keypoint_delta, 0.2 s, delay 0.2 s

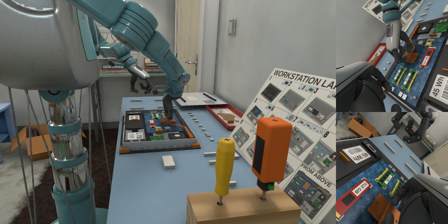R 2 314 906, 1 100 0, -19 0 98, 8, tips 17 30 106, 18 62 107, 6 43 74. L -123 239 1033, -1 100 0, -96 -1 28, 17, tips 17 -24 106, 17 -69 108, 6 -43 75. Base. Camera 348, 0 30 95, 100 0 0

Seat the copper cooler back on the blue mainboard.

R499515501501499496499499505t500498501i499503501m500500501 L500500500496500501504500499t500500500i500500499m500500500 B500500500
